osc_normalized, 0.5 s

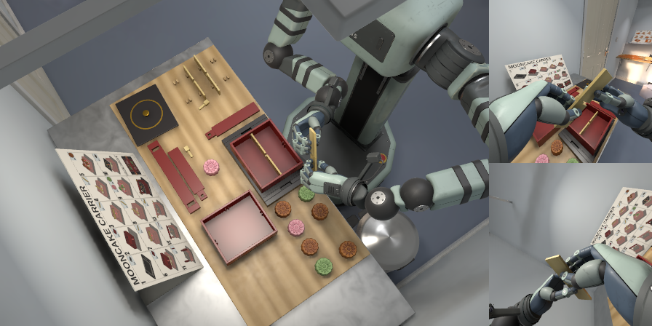R 431 109 329, 44 76 49, 87 -50 0, 4, tips 13 34 104, 19 50 104, 4 51 104, -10 56 102. L 456 142 301, -40 -65 -64, -82 57 -6, 0, tips 14 -34 104, 18 -47 103, 4 -47 102, -10 -56 102. Base. Camera 806 310 1351, -21 -26 -94, -72 69 -3

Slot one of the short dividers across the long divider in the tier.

[0.000, 0.000, 0.000, 0.000, 0.000, 0.000, 0.69, -0.003, -0.033, 0.001, 0.001, 0.030, 0.002, 0.000, 0.028, 0.002, 0.000, 0.016, 0.000, 0.000, 0.000, 0.000, 0.000, 0.000, 0.000, 1.00, 0.000, 0.000, 0.000, 0.000, 0.000, 0.000, 0.000, 0.000, 0.000, 0.000, 0.000, 0.000, 0.000, 0.000, 0.000]
